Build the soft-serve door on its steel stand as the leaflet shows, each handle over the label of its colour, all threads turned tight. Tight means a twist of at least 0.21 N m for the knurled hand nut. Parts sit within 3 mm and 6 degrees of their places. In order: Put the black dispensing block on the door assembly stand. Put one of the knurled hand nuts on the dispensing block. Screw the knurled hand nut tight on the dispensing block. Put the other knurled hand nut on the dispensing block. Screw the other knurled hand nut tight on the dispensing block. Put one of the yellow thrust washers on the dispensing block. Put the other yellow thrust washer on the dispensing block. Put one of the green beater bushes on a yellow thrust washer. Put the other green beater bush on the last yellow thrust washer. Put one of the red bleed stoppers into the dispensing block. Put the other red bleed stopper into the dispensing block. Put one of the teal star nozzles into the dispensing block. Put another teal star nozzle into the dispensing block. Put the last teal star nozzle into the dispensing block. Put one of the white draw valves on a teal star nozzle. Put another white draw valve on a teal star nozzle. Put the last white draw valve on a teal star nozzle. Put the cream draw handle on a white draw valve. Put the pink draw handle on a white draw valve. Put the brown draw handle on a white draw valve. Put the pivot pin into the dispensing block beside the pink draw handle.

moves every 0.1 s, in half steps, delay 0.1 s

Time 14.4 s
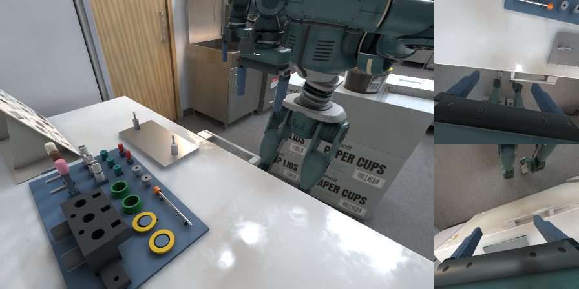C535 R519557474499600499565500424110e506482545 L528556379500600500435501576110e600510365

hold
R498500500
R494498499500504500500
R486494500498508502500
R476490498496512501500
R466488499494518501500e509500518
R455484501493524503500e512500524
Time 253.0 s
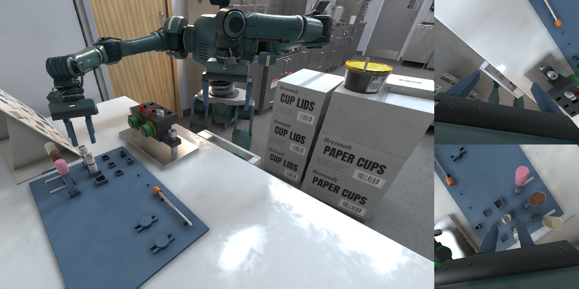C535 R402596386513594468408500462037e394549478 L509569400501600500402501522110e575523433

hold
R500500500
hold
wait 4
R503516494498498498500
R504532488
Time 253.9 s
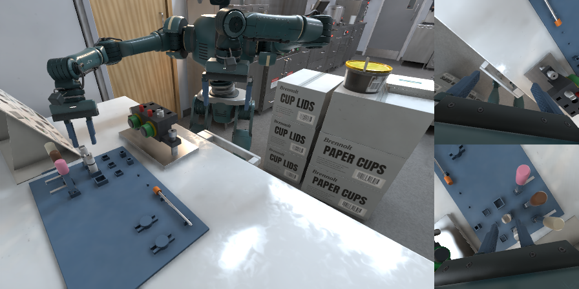C535 R402596386513594468408499461037e394549478 L509569400501600500402501522110e575523433

R506540487500498498500
R506538487
R506528489
R503520494
hold
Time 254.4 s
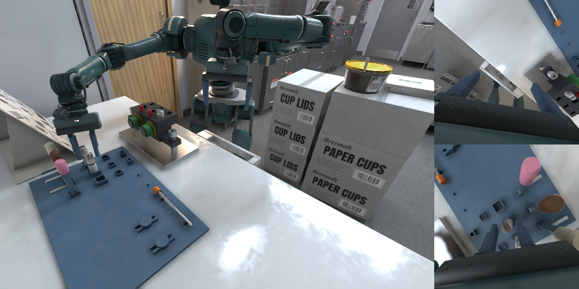C535 R404606382515594468408501460037e398554475 L509569400501600500402501522110e575523433

R500502498
R500500500498500500463
R500500500
hold
hold
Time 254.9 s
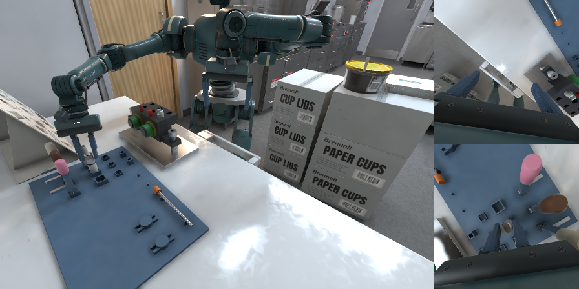C535 R404607382515593468408500460023e398554475 L509569400501600500402501522110e575523433

hold
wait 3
R500476500
R500452500500504500500
R500440500500514500500
R501440504502526500500
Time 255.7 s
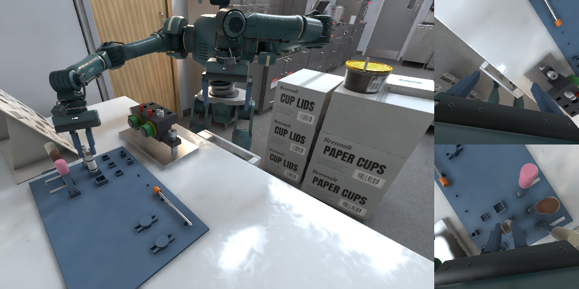C535 R404601382514593467408500461022e397552475 L509569400501600500402501522110e575523433

R506448511502532500500
R515458521500536500500
R523468532500536500500
R530472539500536500500
R534476542500536500500
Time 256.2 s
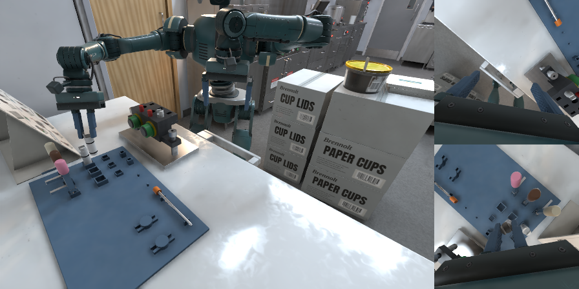C535 R407588387504594465400500490022e393546480 L509569400501600500402501522110e575523433

R535476546502536500500
R535478546502536498500
R536478544500536498500
R535478546500536500500e494478509
R535478546502536500500e500476502
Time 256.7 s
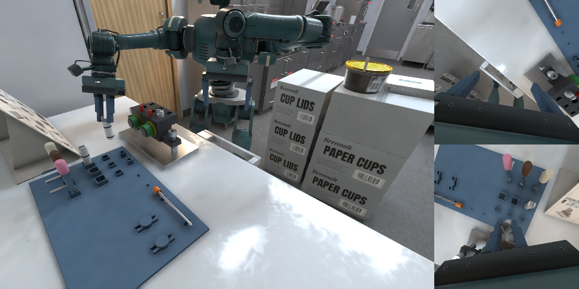C535 R417581399492594466403501525022e389543485 L509569400501600500402501522110e575523433

R535476546502536500500e502484498
R537476546500536500500
R537478546500536498500
R537476546502536498500
R535478546502536500500
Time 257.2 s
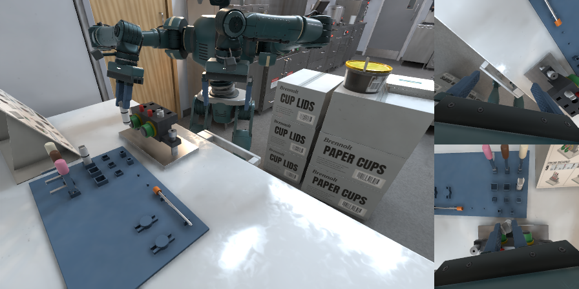C535 R427575412481594470417501556022e389538485 L509569400501600500402501522110e575523433

R537478546500536500500e512474490
R537478546500536500500e516456490
R537478548502536500500e517446493
R535482546502534500500e519450493
R530490539500530500500e517458497
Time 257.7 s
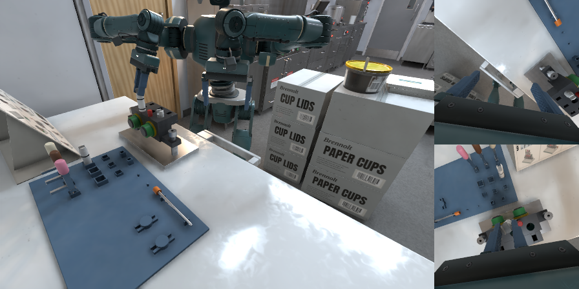C535 R437569426472594479441500581022e393528482 L509569400501600500402501522110e575523433

R518508525500520498500e512470500
R508522511e506482503
R502518502502502498500e502494500
R500506500e502498498
R500502500500500500500
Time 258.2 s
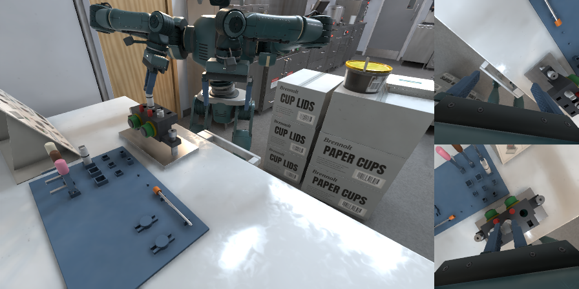C535 R441571431469594484454500589022e395521482 L509569400501600500402501522110e575523433

hold
hold
hold
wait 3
R500508500498500500500
R500514500496500499500
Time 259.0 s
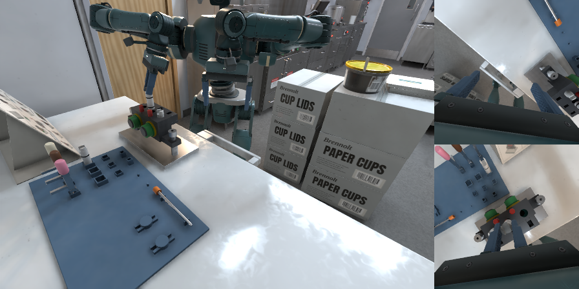C535 R441571431469594484454500589022e395521482 L509569400501600500402501522110e575523433

R500514500
R500512500
R500512500
R500510500
hold
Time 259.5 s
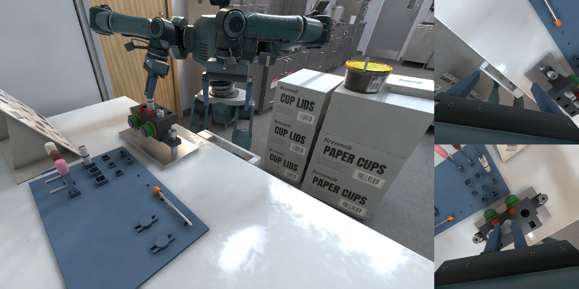C535 R441575431470594483454502589022e395523482 L509569400501600500402501522110e575523433

hold
hold
R500514500
R500528500
R500536500
R500536500
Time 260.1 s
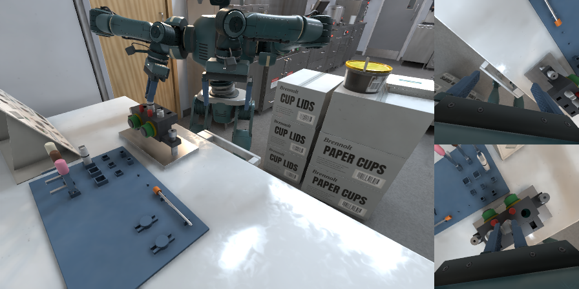C535 R441579431470594483454502589022e394525481 L509569400501600500402501522110e575523433

R502534500
R502530500
R500522500
R500514500
hold
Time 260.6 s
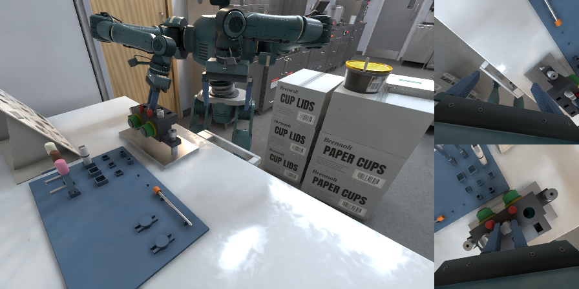C535 R441587431470594483454502589022e394529480 L509569400501600500402501522110e575523433

R500502500
hold
hold
R500502500500500500510
R500502500500500500506
R500502500
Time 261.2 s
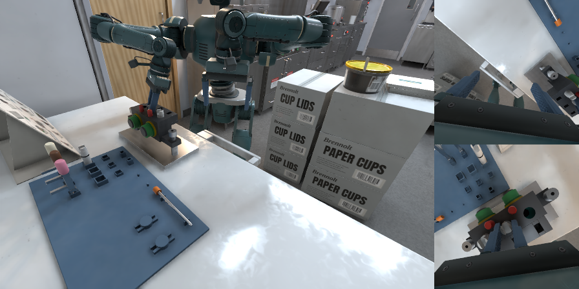C535 R441588431469594482454502589026e394529480 L509569400501600500402501522110e575523433

hold
hold
hold
R508476503
R510456504
R486462486
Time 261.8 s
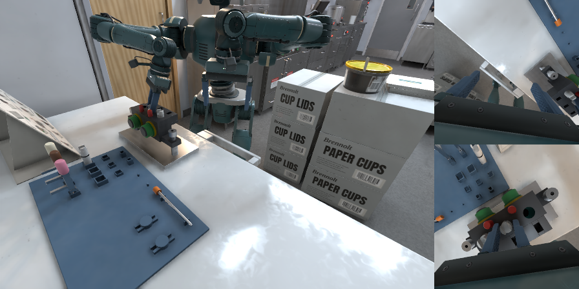C535 R442586431470594482454502589028e395529480 L509569400501600500402501522110e575523433

R455478463500502500500
R433498447e488500514
R424510440502502500500
R423512437500502500500
R425514438500502500500
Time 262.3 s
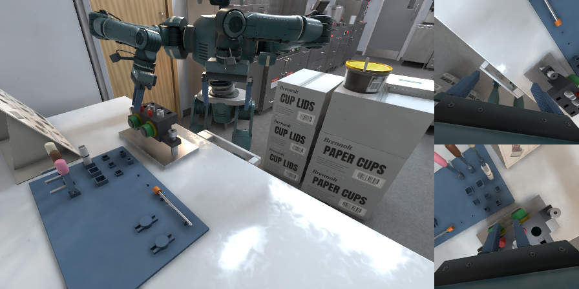C535 R429582421469594484456501590028e393527483 L509569400501600500402501522110e575523433

R421514437500504500500
R423512437
R423512437500502502500
R427516438500502502507
R436532445500502502500
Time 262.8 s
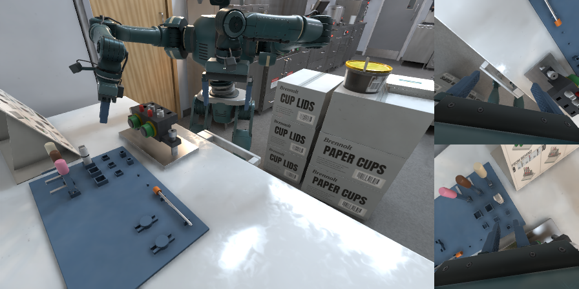C535 R408585404469594486458500591028e394532480 L509569400501600500402501522110e575523433

R446546455500502502509
R468546473
R489536490
R500520498
hold
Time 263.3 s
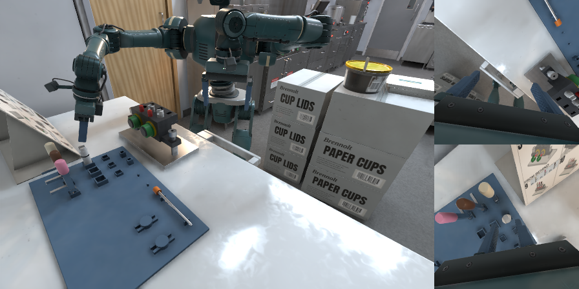C535 R396595394469594486460500592037e398538475 L509569400501600500402501522110e575523433

hold
hold
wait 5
R494516499
R488532496500500498500
R487542494
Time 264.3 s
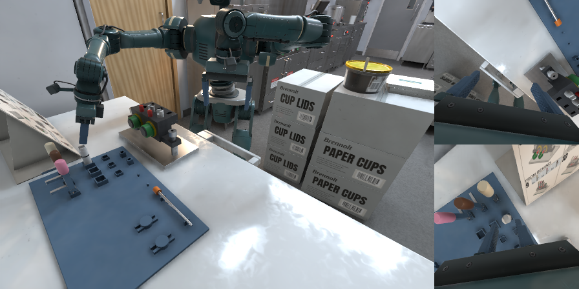C535 R396597394468594486460500592037e398539475 L509569400501600500402501522110e575523433

R489540494
R490532496
R492518497
R498508500
R500502500
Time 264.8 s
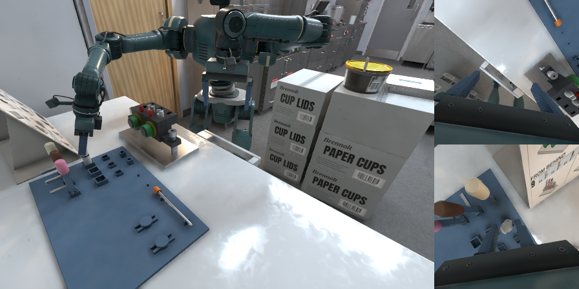C535 R393606393469594486460500591037e399543474 L509569400501600500402501522110e575523433

hold
R500500500500500500463
hold
hold
hold
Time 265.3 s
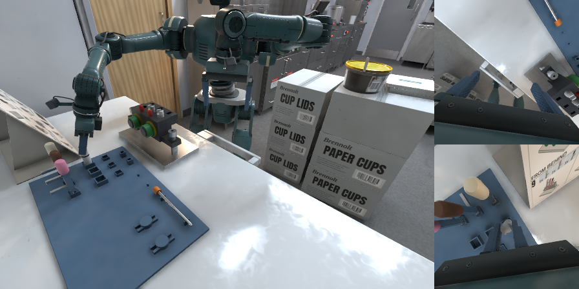C535 R393606393469594486460500591023e399543474 L509569400501600500402501522110e575523433

hold
hold
R500478500
R500452500
R502426502
R507412507e494456513
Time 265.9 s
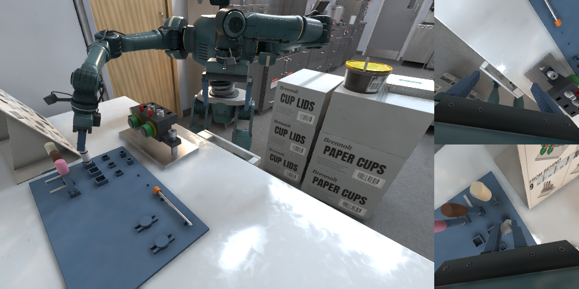C535 R393601393469594486460500591022e398541474 L509569400501600500402501522110e575523433

R519412523500498500500e487450520
R534420540
R548438558500498500500
R556456570
R559468576502498500500
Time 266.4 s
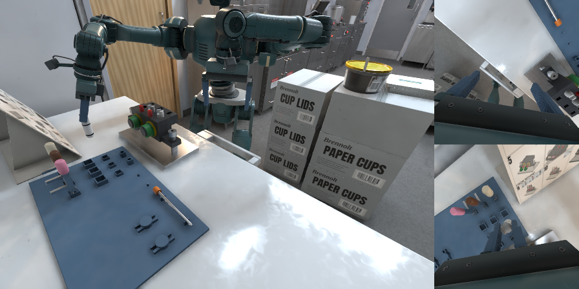C535 R400580401469594485458501591022e393530481 L509569400501600500402501522110e575523433

R563474579502498498500
R565476579502498498500
R564476581
R563476579502498500500e490480523
R563476579e495478517
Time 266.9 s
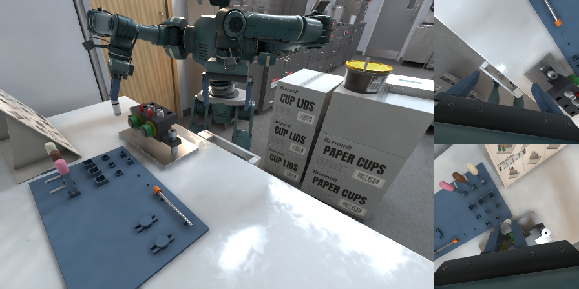C535 R417572423469594484456501590022e388525490 L509569400501600500402501522110e575523433

R559482574e498484510
R553492565502498498500e501490504
R532510539e502496500
R512524514e498508498
R504520503e498508498
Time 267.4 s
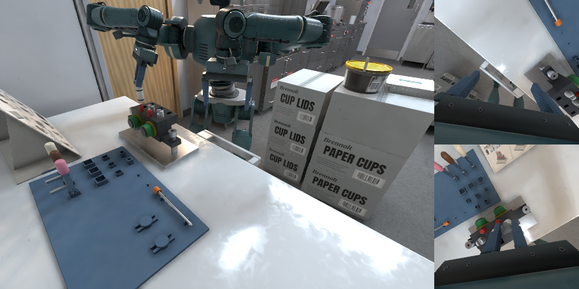C535 R431569440469594484454500589022e387521493 L509569400501600500402501522110e575523433

hold
hold
hold
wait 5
R500510500
R498518500
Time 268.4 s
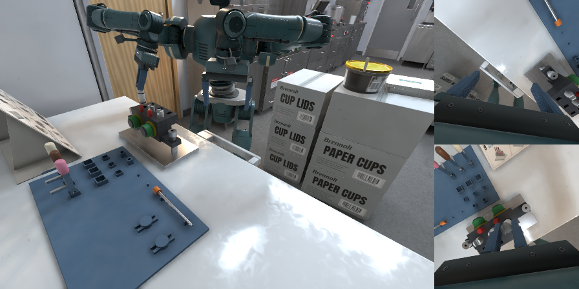C535 R431571441470594485455500589022e387522493 L509569400501600500402501522110e575523433

R498516500
R500512500
R500510500
R500508500
hold
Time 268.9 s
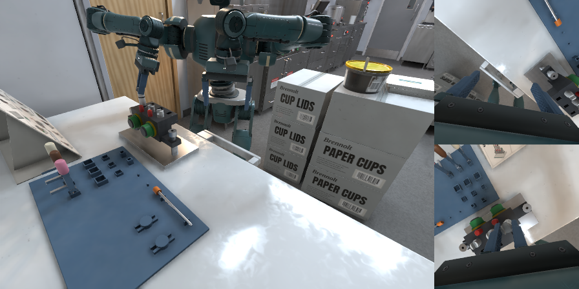C535 R431575441470594485455500589022e386524493 L509569400501600500402501522110e575523433

R500502500
hold
hold
R500514500
R500528500
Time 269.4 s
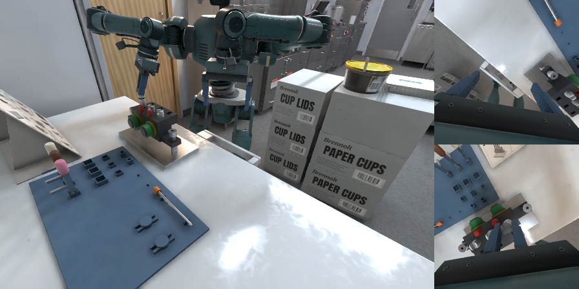C535 R431576441470594484455500589022e386525492 L509569400501600500402501522110e575523433

R500536500
R502536500
R502532500
R500530500
R500522500
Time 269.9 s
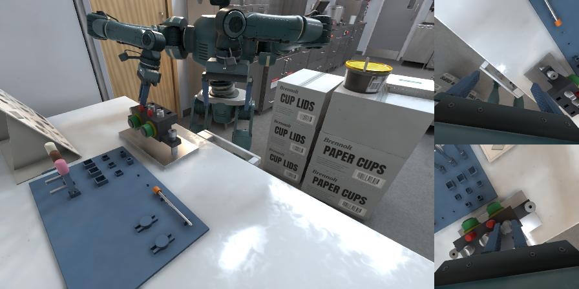C535 R431586441469594485455500589022e386529491 L509569400501600500402501522110e575523433

R500514500
R500506500
R500504500
R500504500500498498500
hold
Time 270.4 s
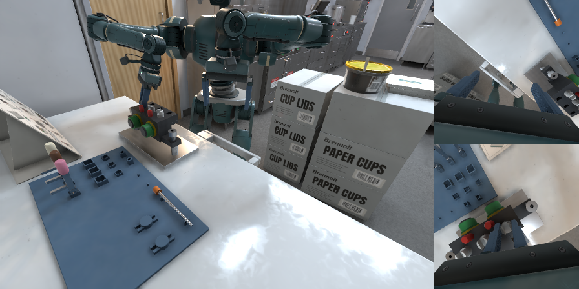C535 R431588441469594484455500589022e386530491 L509569400501600500402501522110e575523433

hold
R500504500500500500510
R500504500500500500506
hold
hold
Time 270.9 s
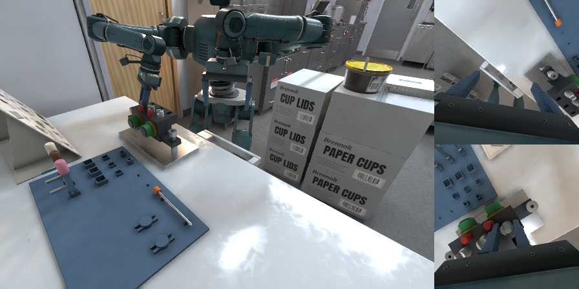C535 R431588441470594484454500589028e386530491 L509569400501600500402501522110e575523433

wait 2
R508476503
R510454502
R491456478500496502500
R463468450497492504503e501486504
R444484430497492504500e499494504
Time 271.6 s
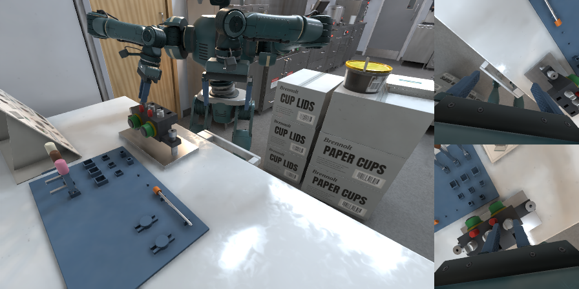C535 R431581439470594483453500588028e386528491 L509569400501600500402501522110e575523433

R435494423497490504500e498504502
R432500420497488506500e501506496
R430500420495490505503
R430498420495490505500
R430500418495488505500
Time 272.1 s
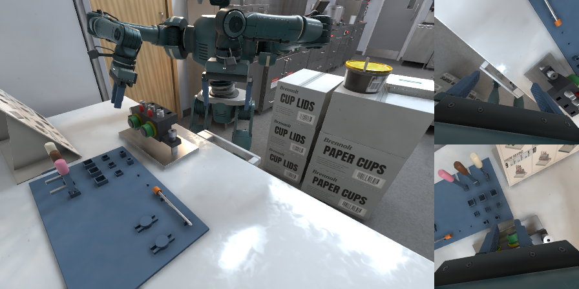C535 R414579418468592478445500583034e387528490 L509569400501600500402501522110e575523433

R432500418495488505500
R432500420495490505500
R432498420495490505500
R431502422495488505503
R438518428495488505500
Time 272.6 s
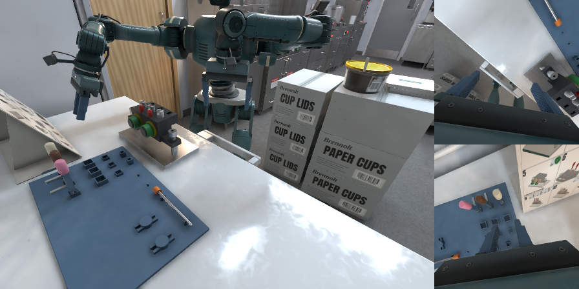C535 R394578396467590472437500577034e391530483 L509569400501600500402501522110e575523433

R449534439495490505500
R469538463
R488534486498498502500
R499522496
hold
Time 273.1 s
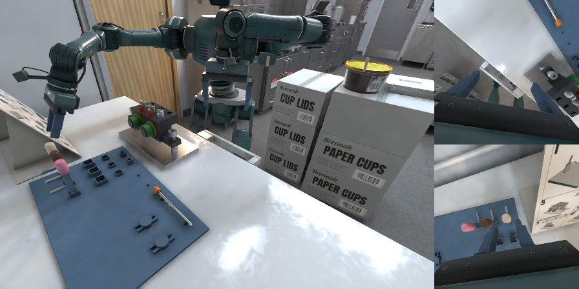C535 R383586383466588468431500573037e397536476 L509569400501600500402501522110e575523433

hold
hold
hold
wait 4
R493516495500498500500
R487534490500496500500
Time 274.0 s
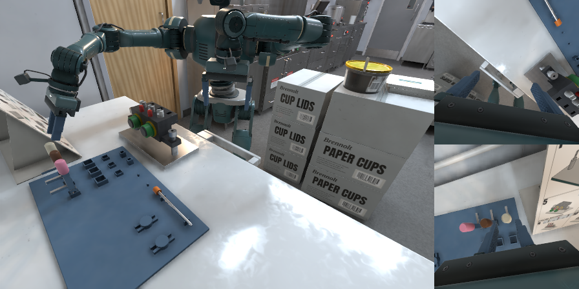C535 R383587383466588467431500573037e397537476 L509569400501600500402501522110e575523433

R484542485
R486540486
R490530488
R491520493
R497510495
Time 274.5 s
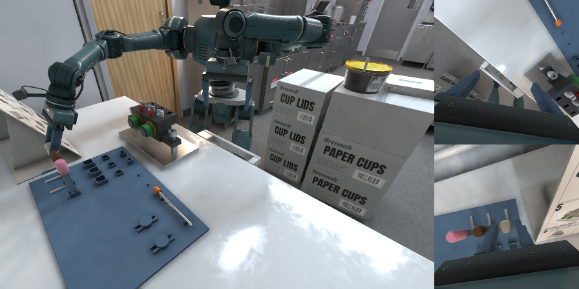C535 R380596380467588467430500572037e400542473 L509569400501600500402501522110e575523433

hold
hold
R498500500500500500463
hold
R500500500
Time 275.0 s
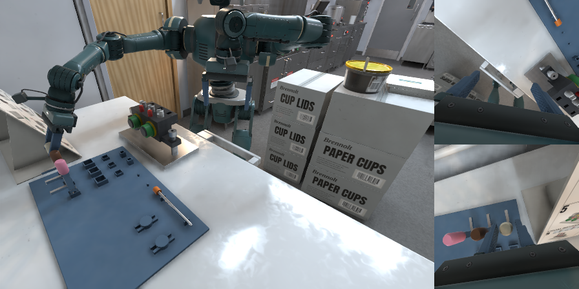C535 R379598379467588467430500572035e401543472 L509569400501600500402501522110e575523433

hold
hold
hold
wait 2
R502474500
R508450503
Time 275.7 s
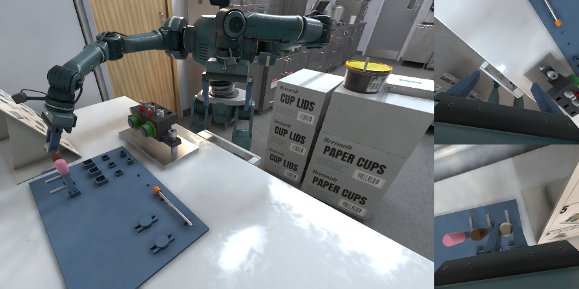C535 R379597379467588467430500572023e401543472 L509569400501600500402501522110e575523433

R533442521e481458519
R563448540500498500500
R577450549
R583452552
R585456552
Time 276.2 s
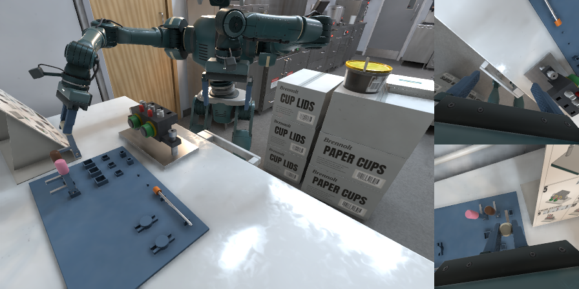C535 R393582388467588466429500571023e395533479 L509569400501600500402501522110e575523433

R585456552502498498500
R585454552
R587454552500498500500
R587454554
R585456552
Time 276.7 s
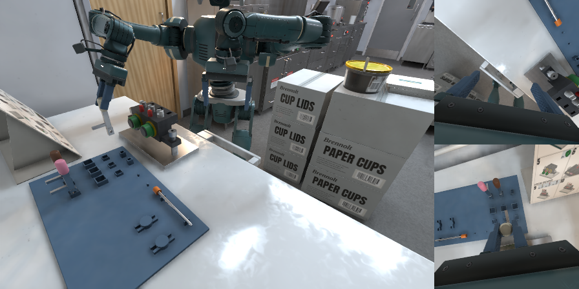C535 R416570402467588466428500570023e393526484 L509569400501600500402501522110e575523433

R587454552
R587454552502498500500
R589454552
R589454552500498498500e532458487
R587456552
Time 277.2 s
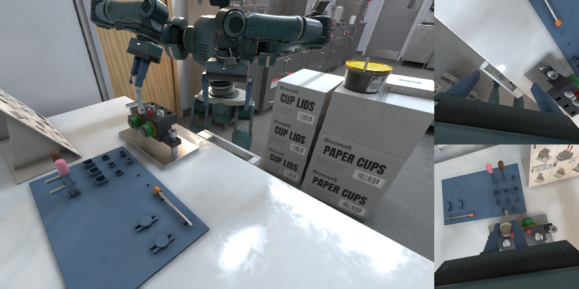C535 R440558417467588466427500569023e397517482 L509569400501600500402501522110e575523433

R585464552500498500500
R564504541
R543542525
R520552511
R507540505
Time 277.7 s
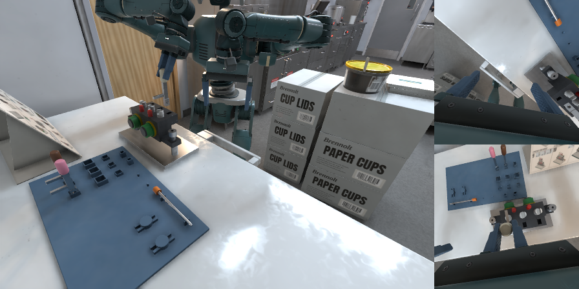C535 R457559428467588465427500568023e406512477 L509569400501600500402501522110e575523433

R502522502
hold
hold
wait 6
R502506500
R502512502498498500500
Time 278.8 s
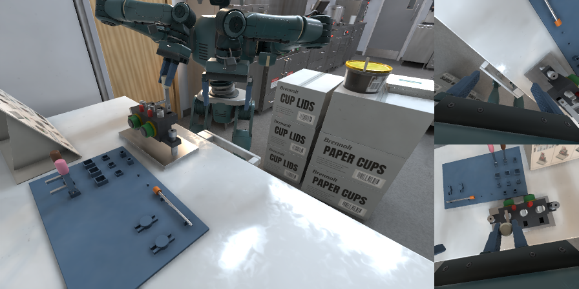C535 R457563428468588465427500568023e406514476 L509569400501600500402501522110e575523433

R502510502
R500506500
R502506500
R502506500
R500504500
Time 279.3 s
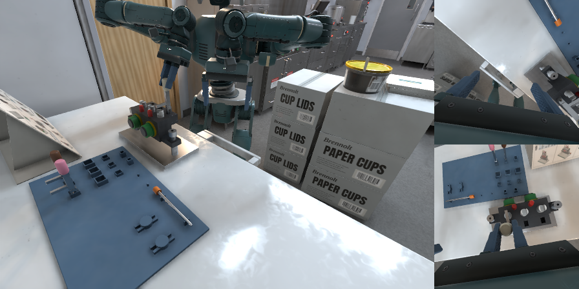C535 R458565428468588464426501568023e405515476 L509569400501600500402501522110e575523433

R500502500
R500502500
hold
hold
hold
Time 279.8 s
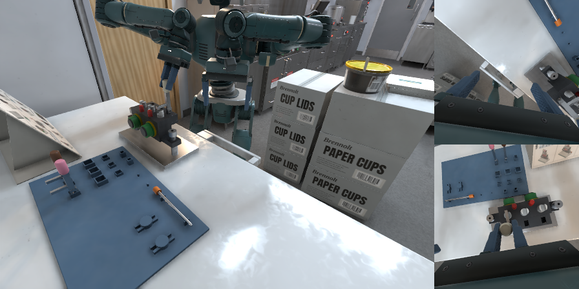C535 R458566428468588464426501567023e405515475 L509569400501600500402501522110e575523433

R500514500
R500528500
R500526500
R500516500
R500508500
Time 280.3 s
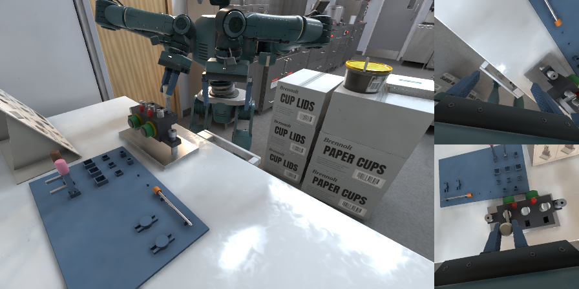C535 R458571428468588464426501567023e405518474 L509569400501600500402501522110e575523433

hold
hold
R500504500502500500510
R500504500502500500507
R500502500
hold
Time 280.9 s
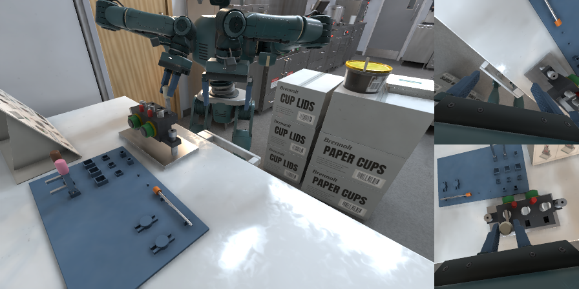C535 R458572428468588465426500568033e405518474 L509569400501600500402501522110e575523433

hold
hold
R509478509
R515454519
R517436521e510462512
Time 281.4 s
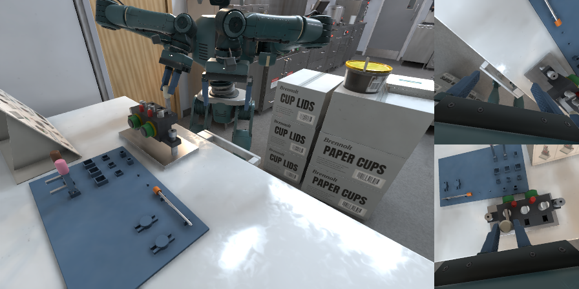C535 R459568430468588465426500568030e406517474 L509569400501600500402501522110e575523433

R510432516e508462515
R476448500502500498500e482482525
R437474486503500496500
R412502480503500496500
R406524479504500499503
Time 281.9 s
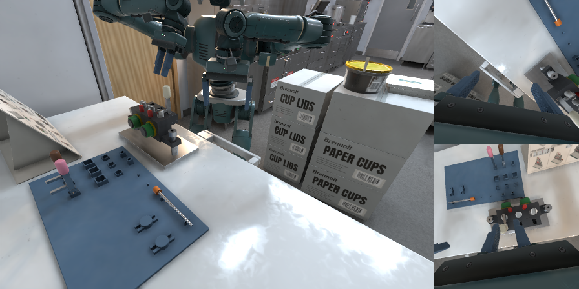C535 R452556430470589466426501567030e402511480 L509569400501600500402501522110e575523433

R404532477502498498500
R406532477502498498500
R404532477502500498500
R404534477502500498500
R406532479502500498500e469524540
